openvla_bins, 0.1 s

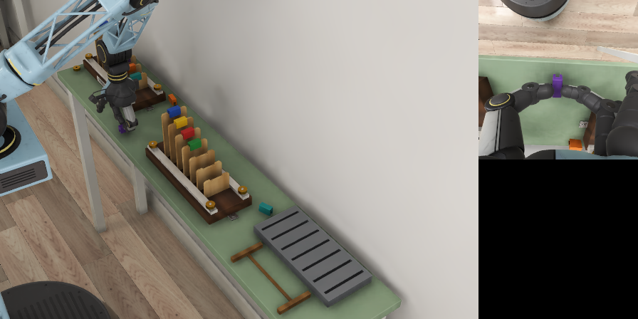R -372 -111 2107, 0 77 63, -57 -52 64, 10, tips 0 -19 158, 30 117 163, 0 14 160, -30 117 163. Base. Camera 1284, 0 -77 -63

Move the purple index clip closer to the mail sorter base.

128 130 130 128 128 128 0 128 128 128 128 128 128 128 128 128 128 128 128 128 128 128
